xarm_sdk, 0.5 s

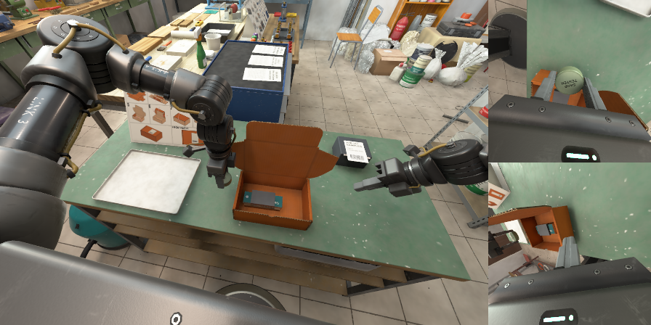R 484 -251 169, 11 57 -81, 4 -82 -57, 0. L 460 158 129, 0 0 -100, 100 5 0, 50. Base. Head 12 50. Camera 126 16 632, 63 13 -77, 21 -98 0
right.set_servo_cartesian([483.6, -251.4, 168.7, -145.0, -6.7, -1.9])
right.set_gripper_position(0)
left.set_servo_cartesian([460.0, 157.9, 128.5, -179.8, -0.2, 93.1])
left.set_gripper_position(390)
base.move(0.0, 0.0, 0.0)
head.move(12.0, 50.1)

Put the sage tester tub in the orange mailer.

right.set_servo_cartesian([483.3, -251.4, 169.0, -145.0, -6.7, -1.9])
left.set_servo_cartesian([468.2, -7.0, 123.7, -179.9, 0.1, 93.1])
left.set_gripper_position(326)
